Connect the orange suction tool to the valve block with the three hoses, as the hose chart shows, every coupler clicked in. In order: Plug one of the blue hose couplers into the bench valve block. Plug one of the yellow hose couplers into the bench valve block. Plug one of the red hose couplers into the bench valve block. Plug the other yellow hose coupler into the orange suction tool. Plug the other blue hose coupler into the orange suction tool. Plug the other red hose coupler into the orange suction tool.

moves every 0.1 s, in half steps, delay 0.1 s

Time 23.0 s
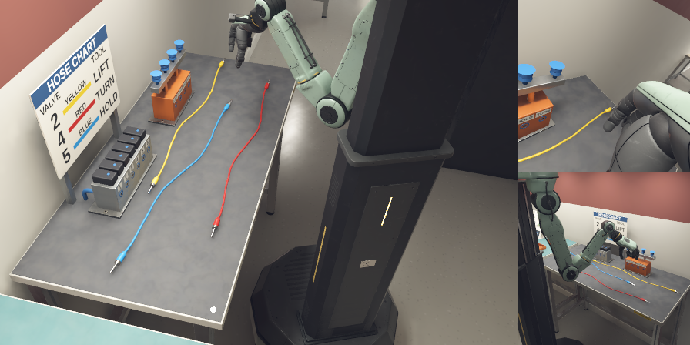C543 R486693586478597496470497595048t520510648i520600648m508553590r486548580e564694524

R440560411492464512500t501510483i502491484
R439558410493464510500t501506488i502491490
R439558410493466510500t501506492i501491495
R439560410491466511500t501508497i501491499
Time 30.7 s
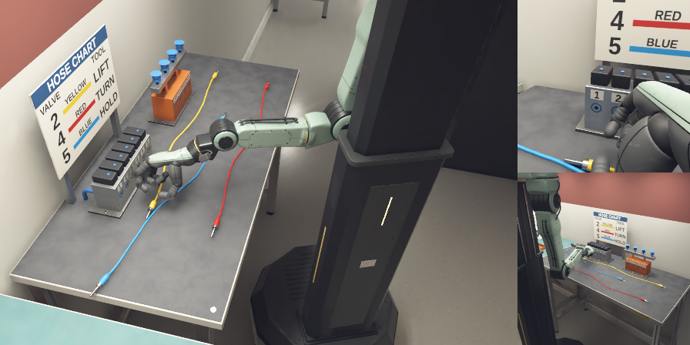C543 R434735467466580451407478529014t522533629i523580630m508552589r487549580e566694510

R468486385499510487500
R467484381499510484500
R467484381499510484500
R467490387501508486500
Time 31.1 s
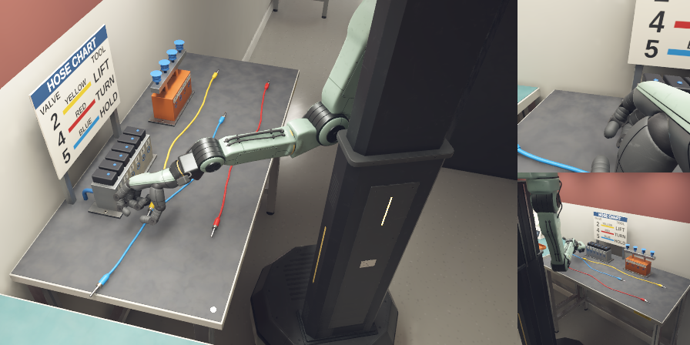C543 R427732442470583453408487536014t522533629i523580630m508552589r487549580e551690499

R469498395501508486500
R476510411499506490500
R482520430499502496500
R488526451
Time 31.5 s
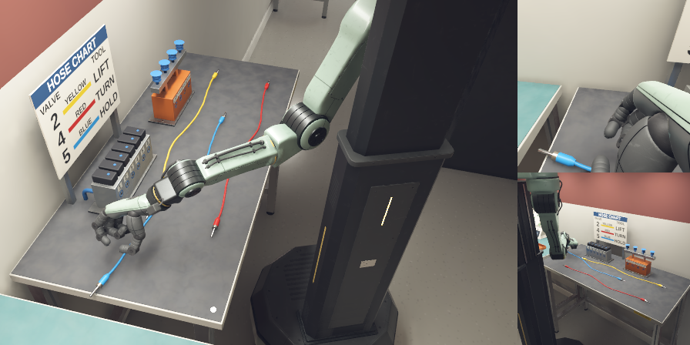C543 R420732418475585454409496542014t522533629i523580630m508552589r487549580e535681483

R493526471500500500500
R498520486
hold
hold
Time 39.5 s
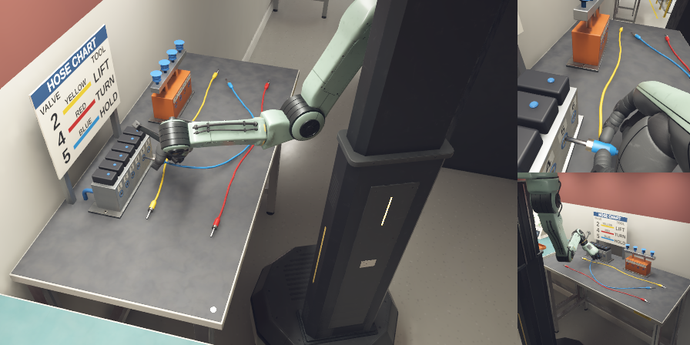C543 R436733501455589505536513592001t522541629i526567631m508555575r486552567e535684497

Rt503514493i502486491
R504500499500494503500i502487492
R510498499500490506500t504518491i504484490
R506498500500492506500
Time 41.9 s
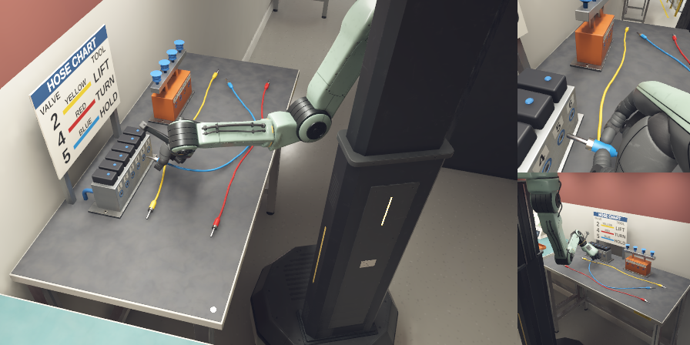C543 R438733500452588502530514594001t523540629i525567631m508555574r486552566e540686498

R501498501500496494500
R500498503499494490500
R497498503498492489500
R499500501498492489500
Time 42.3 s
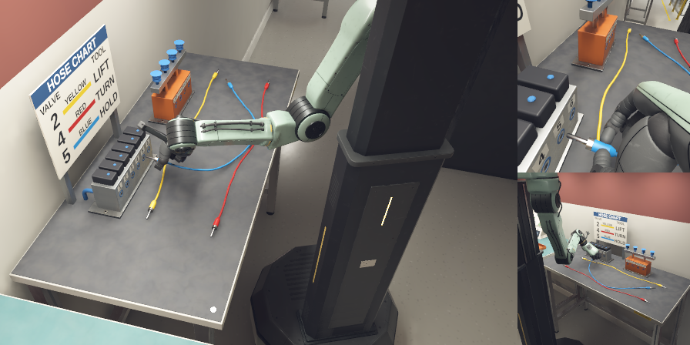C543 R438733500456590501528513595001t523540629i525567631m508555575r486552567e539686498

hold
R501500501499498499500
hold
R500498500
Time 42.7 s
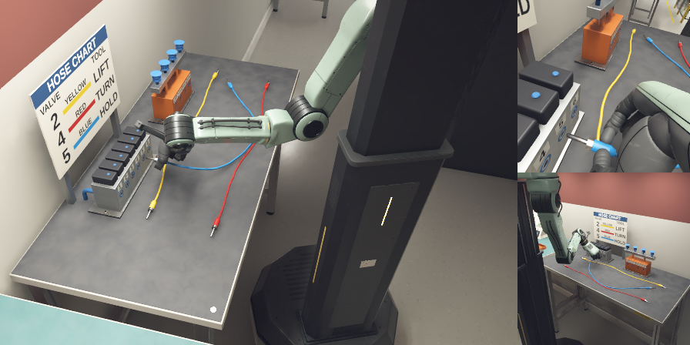C543 R438733500460592498525513596001t523540629i525567631m508555575r486552567e538686499

hold
R499500499500500497500
hold
R496500501
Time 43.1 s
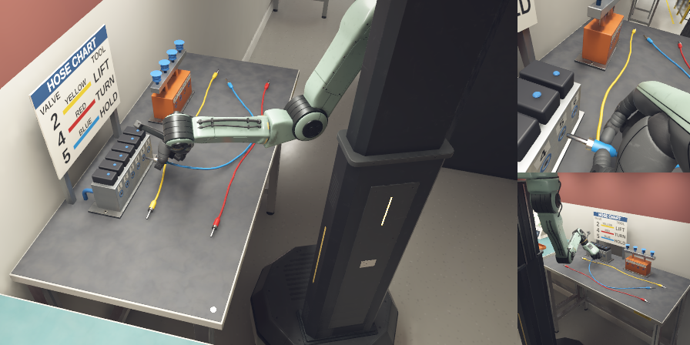C543 R438733500461592498525513596001t523540629i525567631m508555575r486552567e537685498

R494498503
R491498502
R489500502
R489500502
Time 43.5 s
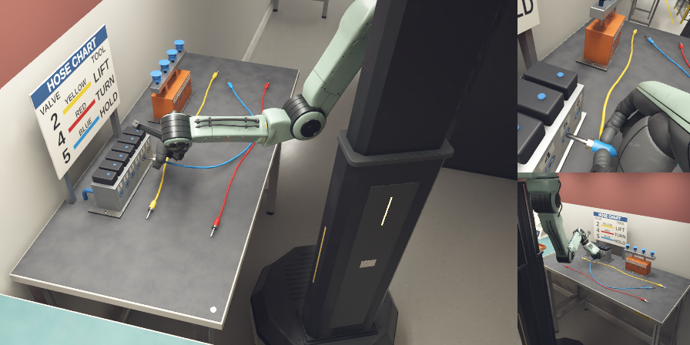C543 R436733501461592498525513596001t523540629i525567631m508555575r486552567e536685498

R491500502
hold
R499498501
hold
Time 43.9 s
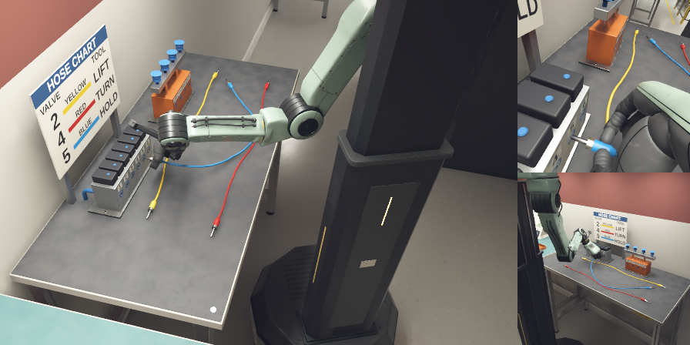C543 R435733501461592498525513596001t523540629i525567631m508555575r486552567e535684498

hold
hold
R500502500
R497502500
hold
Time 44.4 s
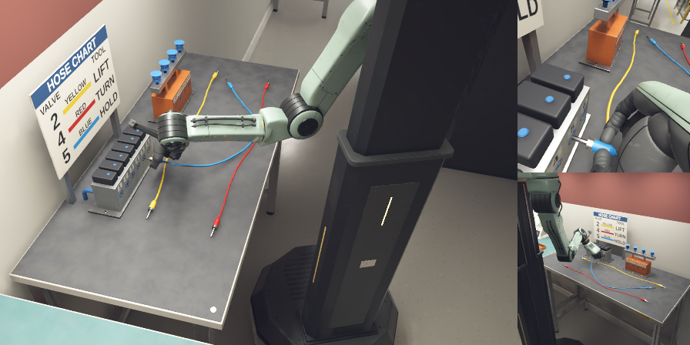C543 R434733501461592498525513596001t523540629i525567631m508555575r486552567e534684498

R497500500
hold
R497498500
R496498501
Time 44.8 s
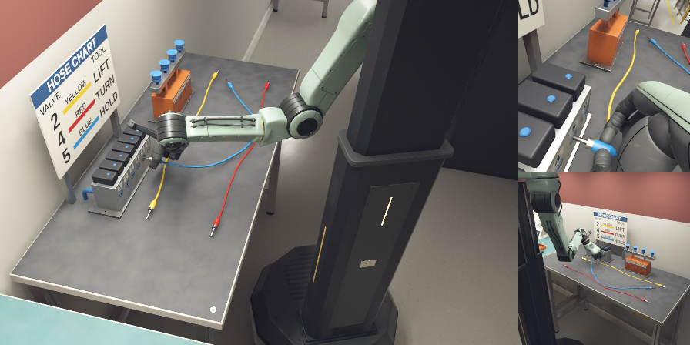C543 R434733501461592498526513596001t523540629i525567631m508555575r486552567e534684498

R494500503t501513494i502488493
R493500501t502515492i503486491
R490500501t503518491i503483489
R486500502t503520489i504481487
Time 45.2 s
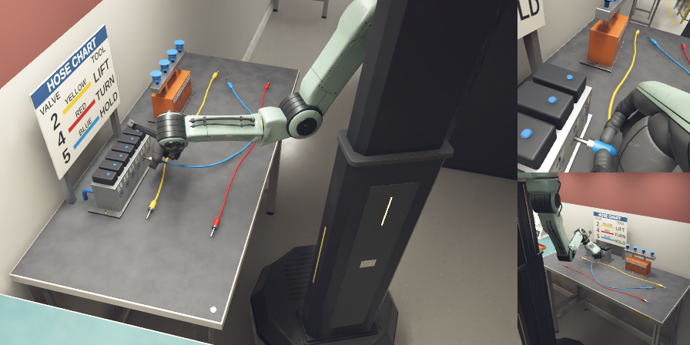C543 R433733501461592498526513596001t522541628i524567631m508555575r486552567e533683498

R481498503t504522488i505479486
R480500505t504524486i505477484
R481500503
R479498503
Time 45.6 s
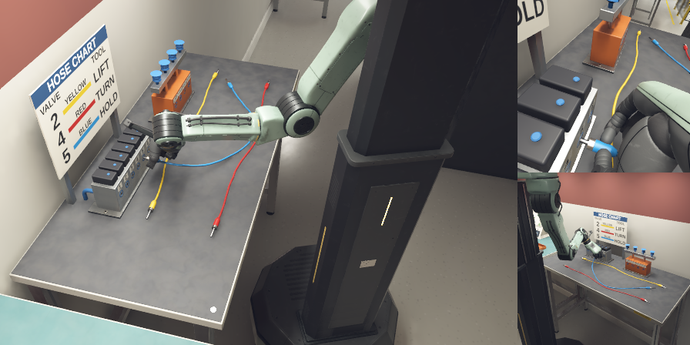C543 R431733502461592498526513596001t522541628i525567631m508555575r486552567e531682498

R474500505
R470500506
R469500507
R473500506
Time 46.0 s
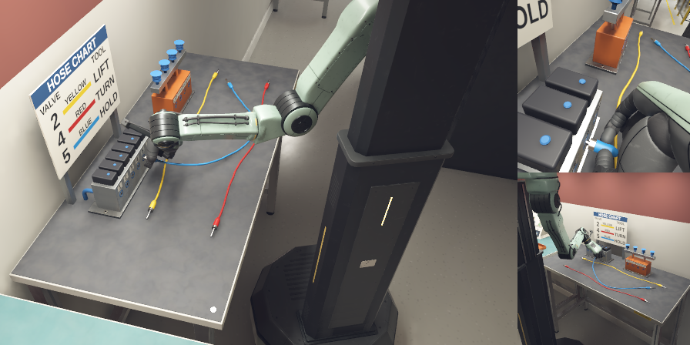C543 R429733502461592498526513596001t521541628i525567631m508555575r486552567e529681498

hold
hold
R484500504
R490500501
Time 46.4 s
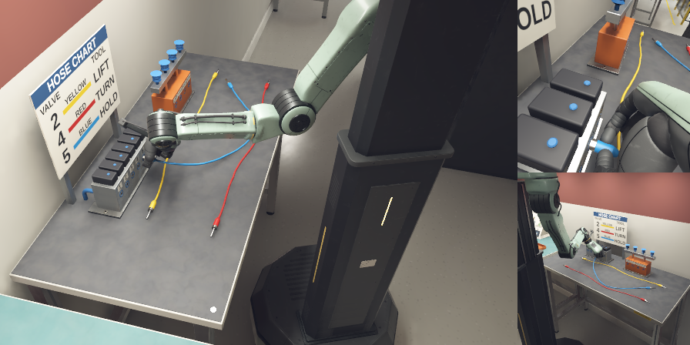C543 R428733502461592498526513596001t520541628i525567631m508555575r486552567e528680497

R497500500
R501500499
R503500500
hold
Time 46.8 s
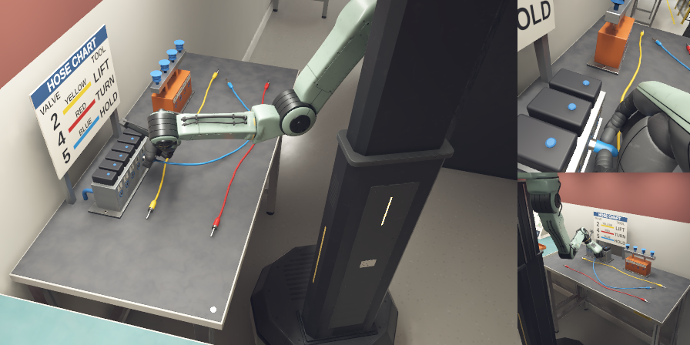C543 R428733502461592498526513596001t521541628i525567631m508555575r486552567e529681498

Rt503520489i504480487
Rt502516491i503484489m500500498r500500499
Rt502511495i502489494m500500499
R501498499t501504498i501496498
R501496499t500499500i499500500m500500501r500500501
Rr500500501
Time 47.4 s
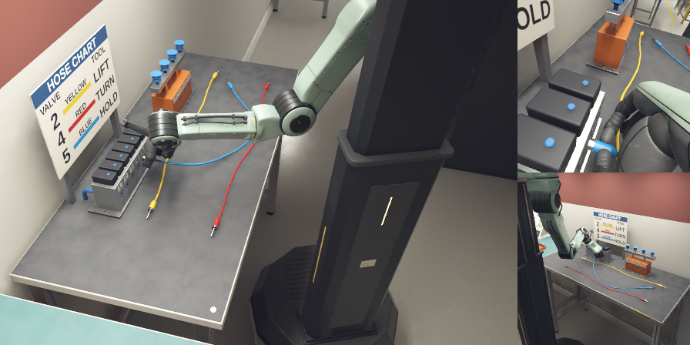C543 R429733502461592498526513596001t522541628i525567631m508555574r486552566e529681498

R501494499t500499500i500500499
R510478496t500499500i500501500
R522462491t500497500i500503499
R528460477501494501500t500494500i499508499m500499504r500498504
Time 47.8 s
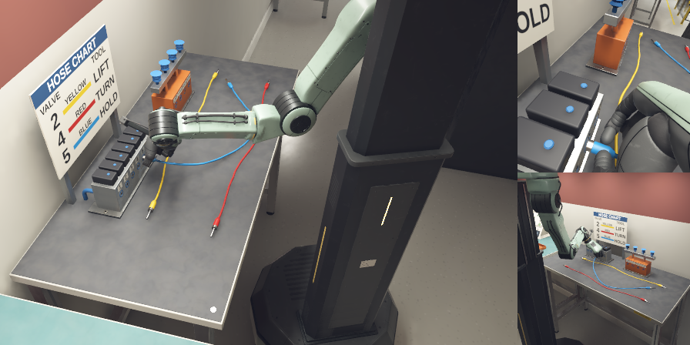C543 R430730502461592498526513596003t521539629i525569632m508555575r486552567e530682498

R530466467501484501500t501491501i499511499m500498508r500498506
R522482471504470502500t501494501m500498510r500499506
R511494479504458504500t500498500i499504500m500499509r500499507
R508502482504452504500t500501499m500500507r500499506
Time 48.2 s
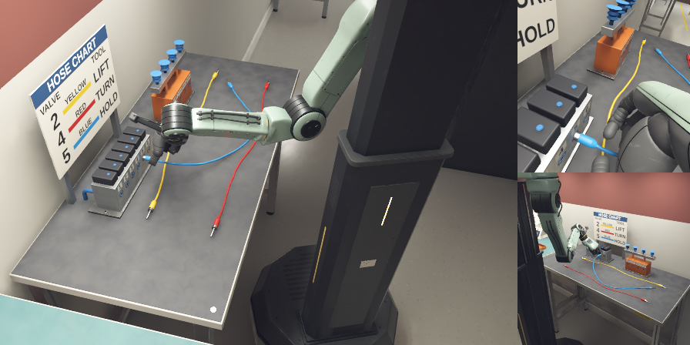C543 R435723496460592494513512598015t522531629i524579630m508553582r487550572e537685497

R508502482505450506500r500498505
R508504479505450506500t500501500r500499503
R508506476505452506500m500500501r500499502
R505508476504452507500
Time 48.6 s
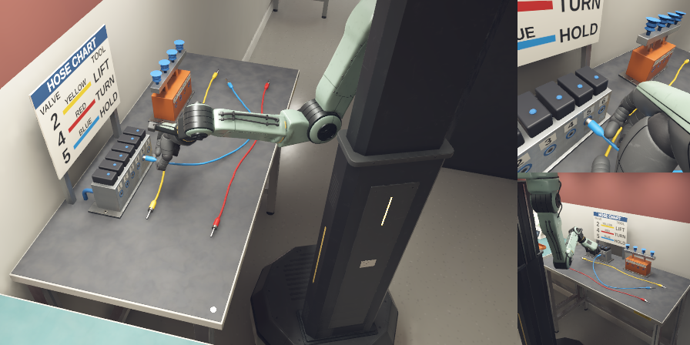C543 R437724491462591483475508597015t522532628i523580631m508552589r487549579e549690502

R504510475503452506500
R505512476504452504500
R504512478505450506500
R502510479504450507500
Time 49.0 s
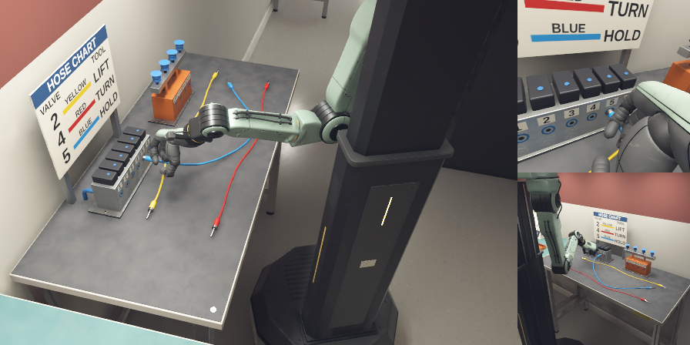C543 R438726485467590473442503581014t522533629i523580631m508552589r487548580e558693506

R502510482503452506500
R501512483503456506500
R498514480503462506500
R497528467501476501500
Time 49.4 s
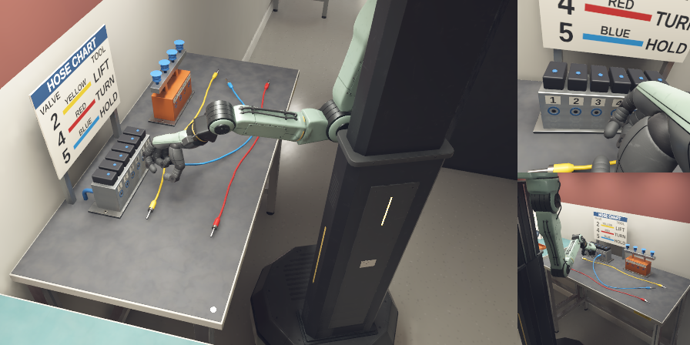C543 R439728480475590465416497555014t522533629i523580631m508552589r487548580e563694509

R496540457
R493538463
R491528478
R493514490
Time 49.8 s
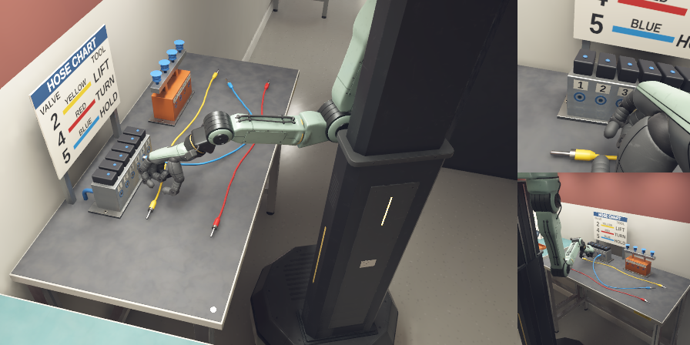C543 R438735473478591464411497545014t522533629i523580631m508552589r487548580e562694508

hold
hold
R495512494500498500500
R486524488500494500500
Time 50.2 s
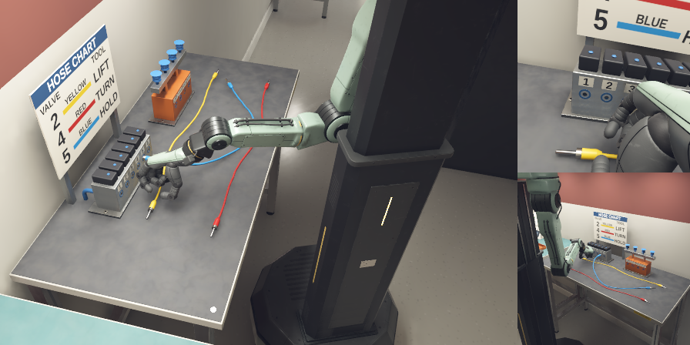C543 R437737471478590463411496545014t522533629i523580631m508552589r487548580e561694507

R485530487500494500500
R488530490500494500500
R492526494
R499522499
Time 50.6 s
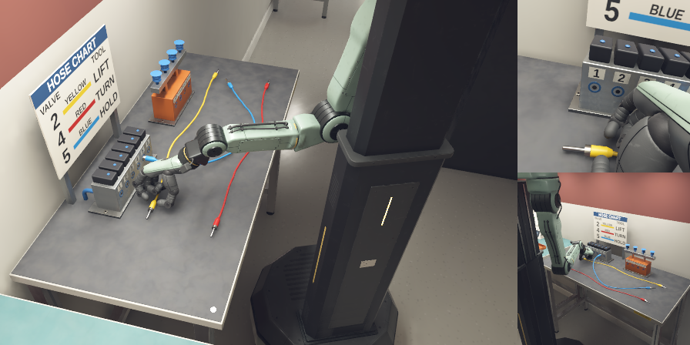C543 R434743469480590463409497541014t522533629i523580631m508552589r487548580e558693506

R500512500
hold
hold
hold
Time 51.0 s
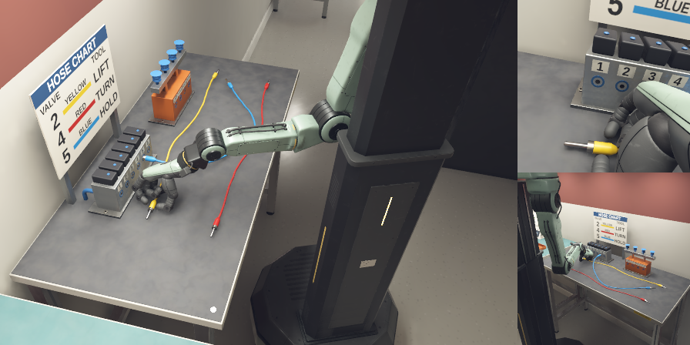C543 R434746468480590462409497541014t522533628i523580631m508552589r487548580e557693506

Rt500503500i500496500
Rt500505500i501495500
Ri501495500
Ri501495500
Ri500495500
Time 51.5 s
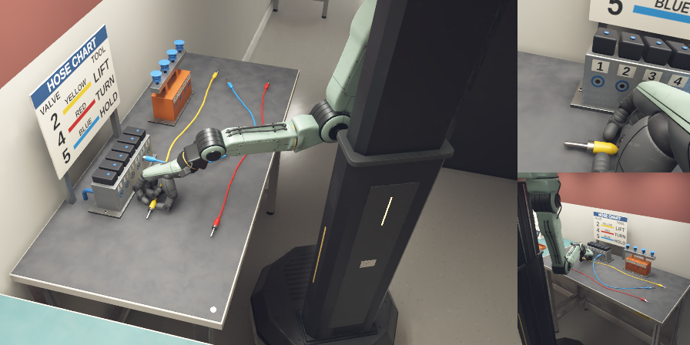C543 R434746468480590462409497541008t523537628i524576631m508552589r487548580e557693506

Rt499501500i500495500
Rt499502501i500495500
Rt500503501i501495500
Rt499499500i500499499
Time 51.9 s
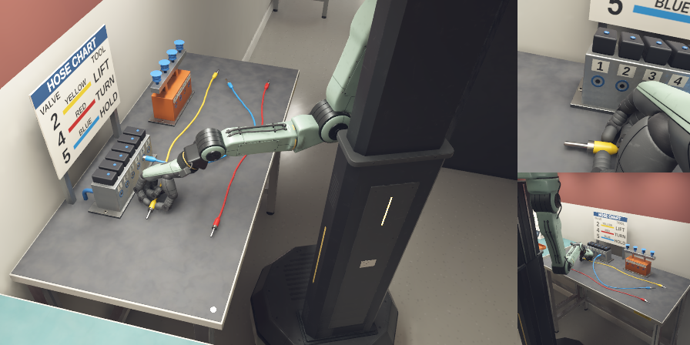C543 R434746468480590462409497541004t523538628i524570631m508552589r487548580e557693506

Rt501508496i502492495m500500498r500500498
Rt501517490i503484489m500500496r500500496
Rt503524487i505479486
R500490500t502520489i503482489m500500496r500500496
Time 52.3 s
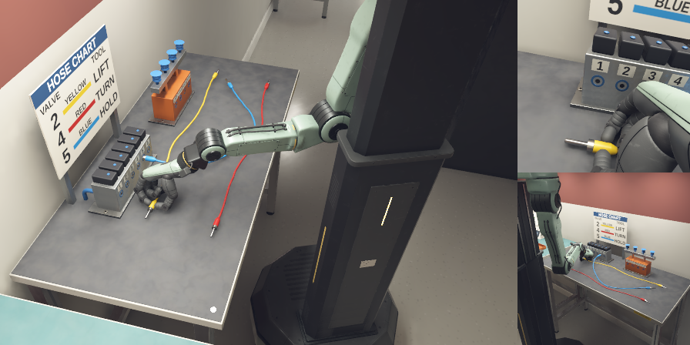C543 R434746468480590463409497541001t523540628i526567629m508552587r487548578e557693506

R500468500t503522487i502481488m500500496r500500497
R503440500t502518490i503484491m500500496r500500497
R506416500500502500500t501514493i502487494m500500496r500501497
R508424500499514499500t501510495i502491496m500500496r500501497
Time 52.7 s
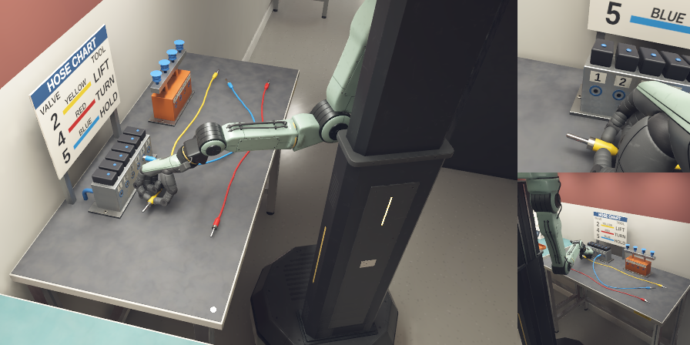C543 R434739468479590462409496541000t523541628i525567629m508553582r487548573e558693506

R508454500497532497500t501512494i502489494r500501497
R509478498496546496500t502515492i503486492m500500497r500501497
R509488498495550494500t502517490i504484490m500501497r500501497
R509492498495550494500t502519489i504482489r500501498
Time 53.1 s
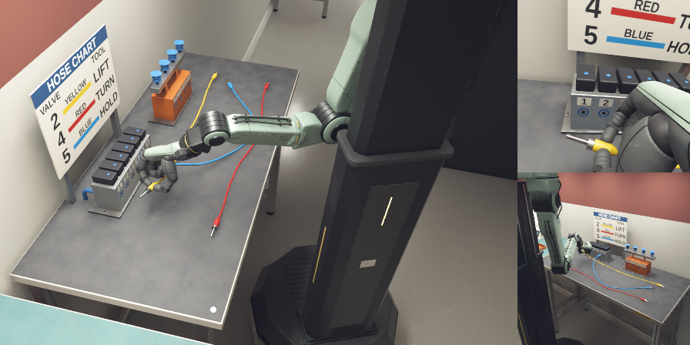C543 R436728469473590466420499560000t523540628i525567630m508553578r487550570e557693504

R507492499496552493500t502522487i504481487r500502499
R510494499496552493500
R509496498496550493500t503524486i505478487
R509498498496550493500
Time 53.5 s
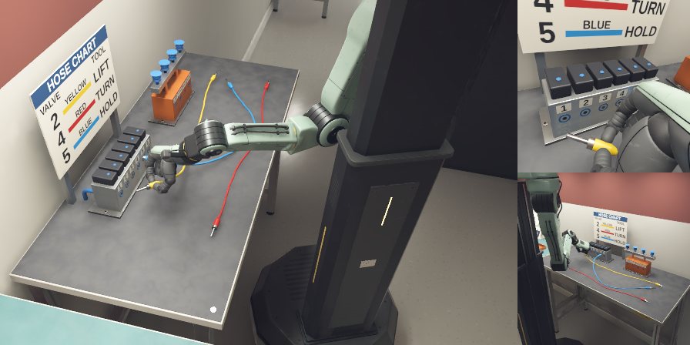C543 R438726469465590474449505586001t523541628i525567630m508554576r487552568e552691499

R507498499496552493500
R504498499496552493500
R503500497496550493500
R503502497496548493500
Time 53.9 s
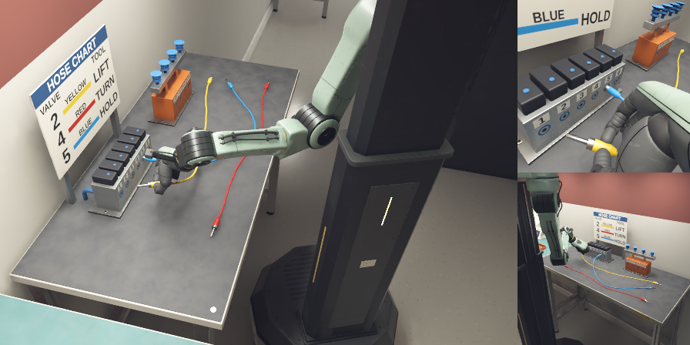C543 R439726470461591485486510598000t523541628i525567630m508554576r487552568e543686491

R500502500497546494500
R494508503497538494500
R481518506497524497500
R476526509499512499500
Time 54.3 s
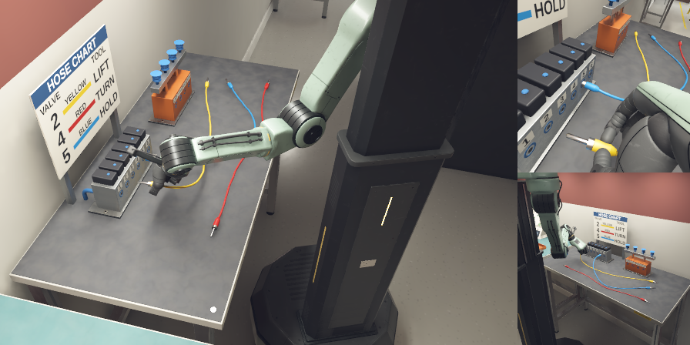C543 R439727470461592496520513597000t523541628i525567630m508554576r487552568e533680485

R474526507
R478516506
R487506504
R493500501t502523486i504480487r500500499
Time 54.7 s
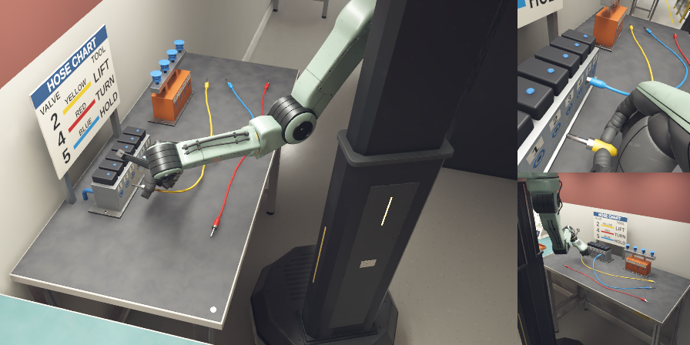C543 R433733472462592497525513596000t523541628i525567630m508554576r487552568e527676484

Rt502519489i504483490m500501498
Rt501515492i503487493r500501498
R500500500t501512494i502490495
hold
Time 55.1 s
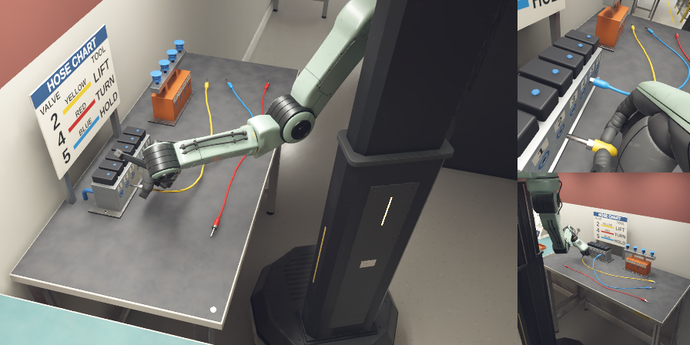C543 R432733472462592497525513596001t523540628i526567630m508554574r487552567e526676484

Rm500500501r500499501
hold
hold
hold
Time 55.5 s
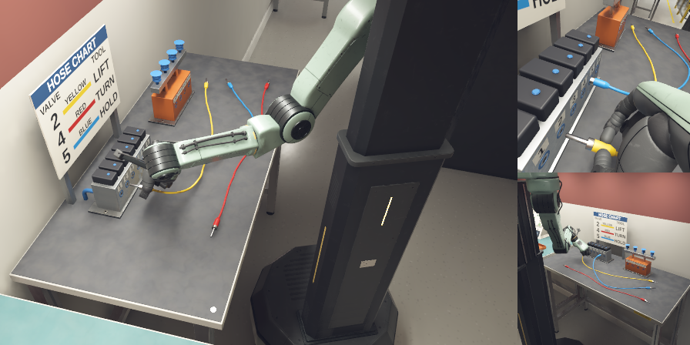C543 R432733472462592497525513596001t523540628i525567631m508554575r487552567e526676484

R499500501497504494500
R499500501498506489500
R497500503498506489500t502514493i502489494m500500501
R497500503498508489500t502512494i501490495
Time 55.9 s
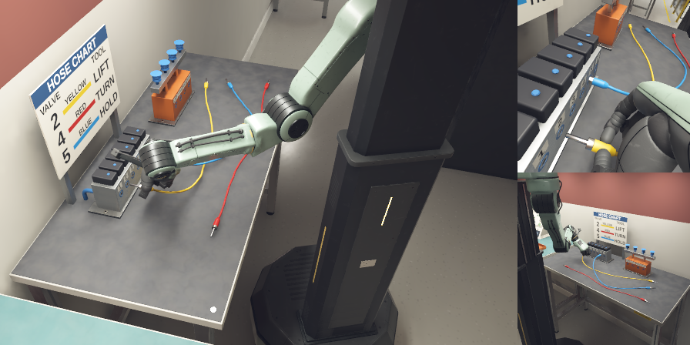C543 R432733472465594497528513595001t523540628i525567631m508555575r487552567e523674483

R499500501498508489500
R499500501496506490500t502514493i501489494
Rt502512494i502490495
R501498501500500497500
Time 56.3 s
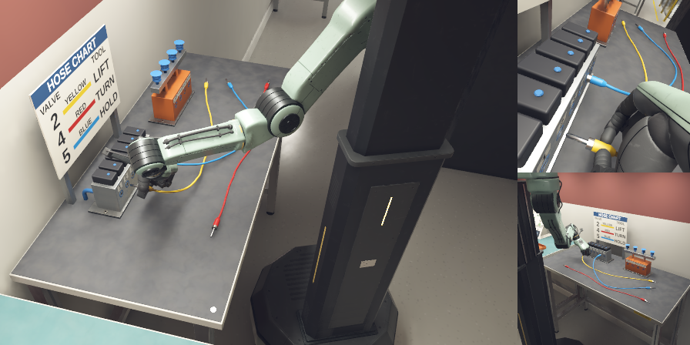C543 R432733472473596497534513593001t523540628i525567631m508555576r487552567e518669482

hold
hold
R499500499
R497496497
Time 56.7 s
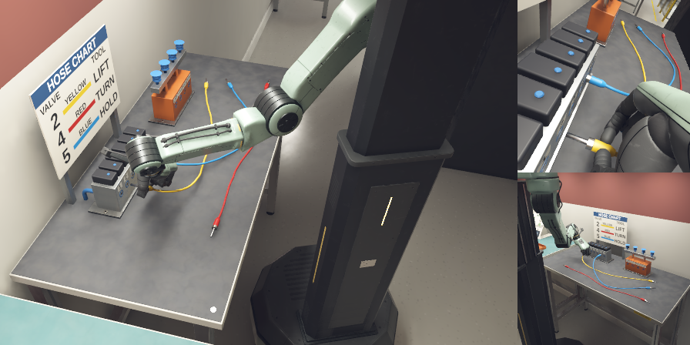C543 R432733473474596497534512593001t523540628i525567631m508555576r487552567e518669482

R496494496
R494494497
R494498500
R494500503
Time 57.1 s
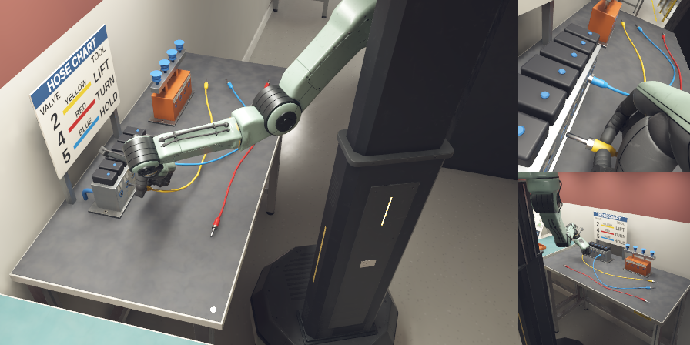C543 R431732472474596497534512593001t523540628i525567631m508555576r487552567e517668482

R491500502
R490500504501498504500
R493504504501496510500
R497506503502494511500
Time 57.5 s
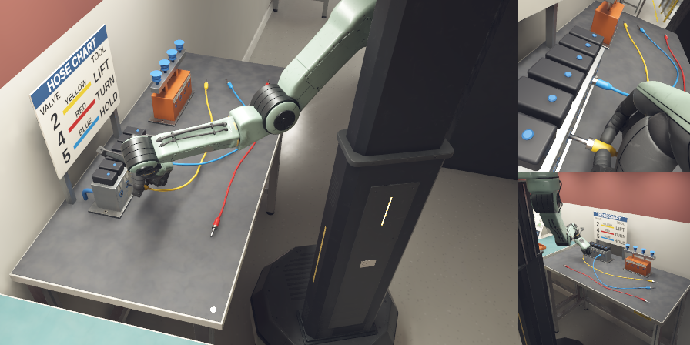C543 R429732473472596497533512594001t523540628i525567631m508555576r487552567e516667481

R500502503
hold
hold
R499502501
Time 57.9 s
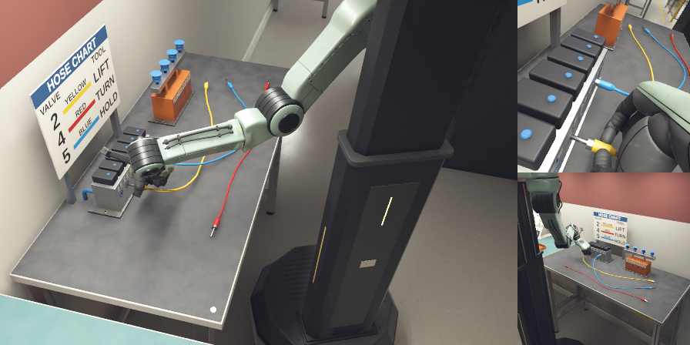C543 R429733473468595497530513595001t523540628i525567631m508555576r487552567e518670482

R497502500
R497500500
R497500500
hold
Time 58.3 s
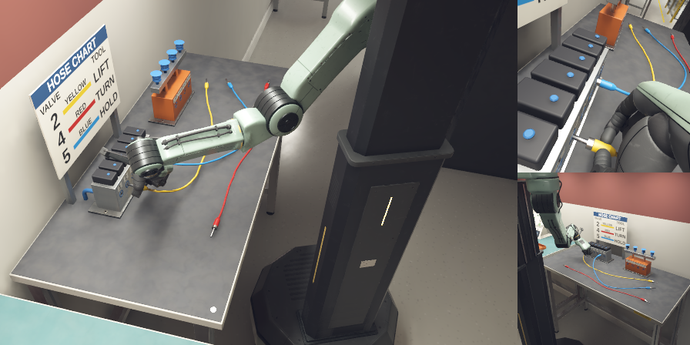C543 R428733473468595497530513595001t523540628i525567631m508555576r487552567e518669482

R496500501
Rt502515492i502488493
R496500501t502517491i503485492
R493500501t503520489i504483490
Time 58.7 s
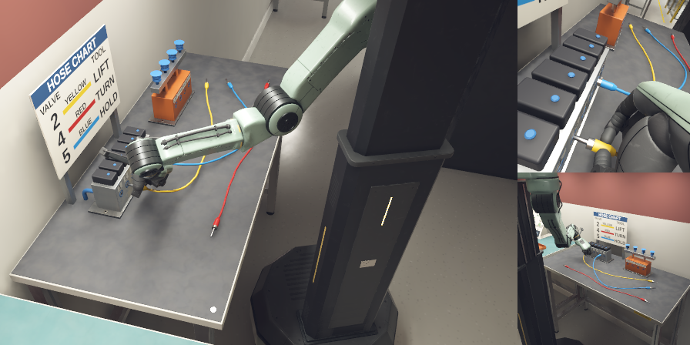C543 R428733473468595497530513595001t523541628i524567631m508555576r487552567e517669482

R491500502t503522487i504481488
R489500502t504524486i505479487
R484500504t504525485i505478486
R480500505
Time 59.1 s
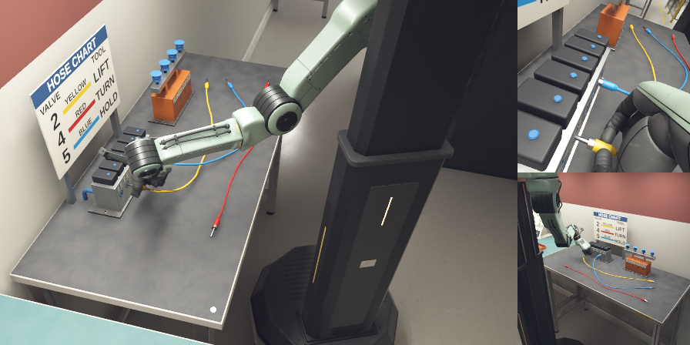C543 R427733473468595498530513595001t522541628i524567631m508555576r487552567e517668482

R480500505
R480500505
R476500506
R471500507t504523487i505477484
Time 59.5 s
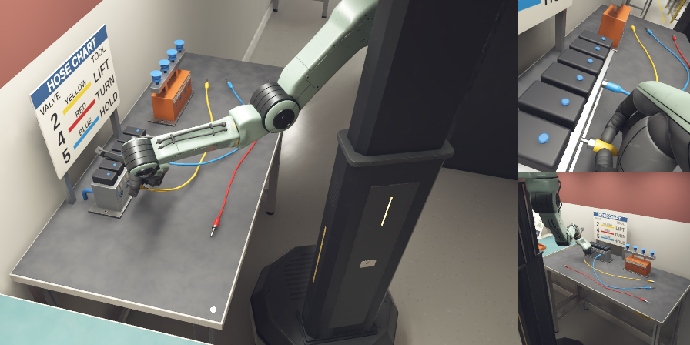C543 R425733474468595498530512595000t521542628i524568631m508555576r487552567e514666482

R469502507
R466500507
R466500507499500501500
hold
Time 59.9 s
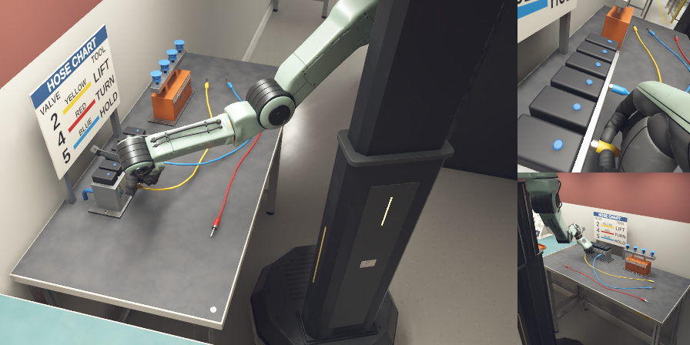C543 R422733475468595498530513595000t518542628i525567631m508555576r487552567e512663481

hold
R489502502
R493502501
R500502500
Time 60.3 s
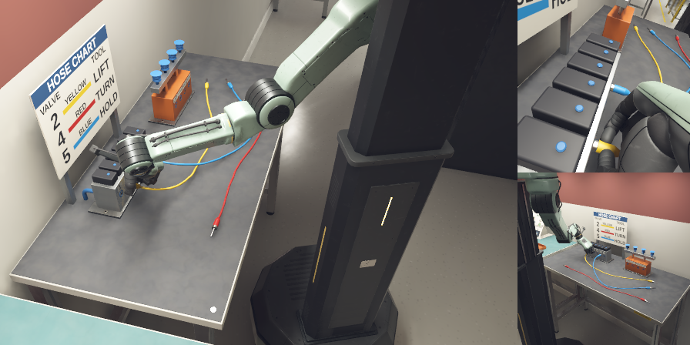C543 R422733475467594497530513594000t518542628i525567631m508555576r487552567e511663481

R504502499
R504502499
hold
hold
R504500499t503512494i502487493
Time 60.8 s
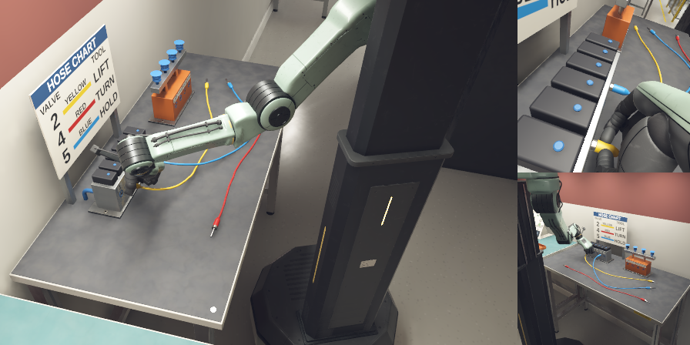C543 R422733475467595497530513595000t520542628i525567631m508555576r487552567e513664482

R504498499t499500500i500499500
R504496499t500499500i500501500
R506494497
R514478495t500500499i500501499
R524462494t500499499
